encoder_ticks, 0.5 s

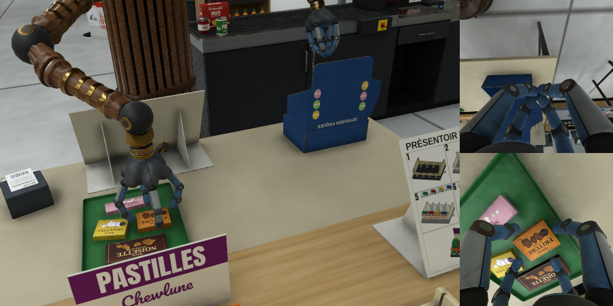R joints 71 71 -105 81 73 -73 35, 641 -560 45, -1 0 -100, 94 -34 -1, 98, tips 0 -59 179, 59 0 179, 0 59 179, -58 0 179. L joints 97 92 -110 133 68 -49 -30, 519 436 239, 41 -16 -90, -26 93 -28, 10, tips 0 18 176, 10 2 176, -1 -12 176, -10 3 175. Torso joints 440. Base. Camera 1477 -1027 735, -64 59 -49, 70 72 -5
2861,2854,855,2975,2875,1213,2449,98,0,-59,179,59,0,179,0,59,179,-58,0,179,3155,3090,794,3564,2819,1485,1710,10,0,18,176,10,2,176,-1,-12,176,-10,3,175,440,0,0,2048

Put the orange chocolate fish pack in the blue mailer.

2853,2838,841,2950,2864,1237,2442,98,0,-59,179,59,0,179,0,59,179,-58,0,179,3155,3089,794,3564,2817,1485,1710,0,0,4,168,-10,2,162,0,8,162,9,1,162,440,0,0,2048
